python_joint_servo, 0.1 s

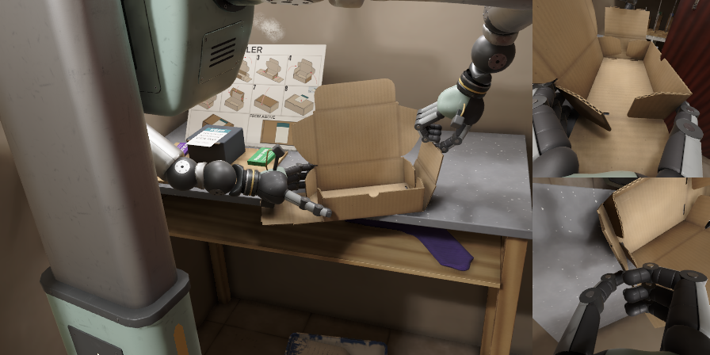R joints 74 60 -93 86 -58 14 14, 544 -311 118, 6 42 -91, -23 89 40, 0, tips 0 -1 146, 23 11 109, 0 11 108, -23 11 108. L joints 30 30 -104 94 33 -5 128, 400 -101 33, 53 -81 -27, -84 -55 0, 126, tips 0 87 138, 23 -87 138, 0 -86 139, -23 -84 141. Torso joints 839. Base. Camera -510 -555 594, 75 49 -45, 51 -86 -9
right.servo_j([1.286, 1.041, -1.626, 1.499, -1.016, 0.241, 0.240])
right.gripper.move(0.000)
right.move_thumb(0.000, -0.001, 0.146)
right.move_index(0.023, 0.011, 0.109)
right.move_middle(0.000, 0.011, 0.108)
right.move_ring(-0.023, 0.011, 0.108)
left.servo_j([0.527, 0.525, -1.823, 1.632, 0.579, -0.079, 2.226])
left.gripper.move(0.126)
left.move_thumb(0.000, 0.087, 0.138)
left.move_index(0.023, -0.087, 0.138)
left.move_middle(0.000, -0.086, 0.139)
left.move_ring(-0.023, -0.084, 0.141)
torso.move(0.839)
base.move(0.000, 0.000, 0.000)

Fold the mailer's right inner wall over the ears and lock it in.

right.servo_j([1.277, 1.058, -1.608, 1.586, -1.015, 0.203, 0.298])
right.move_thumb(0.000, 0.000, 0.145)
right.move_ring(-0.023, 0.011, 0.109)
left.move_thumb(0.000, 0.086, 0.138)
left.move_middle(0.000, -0.087, 0.139)
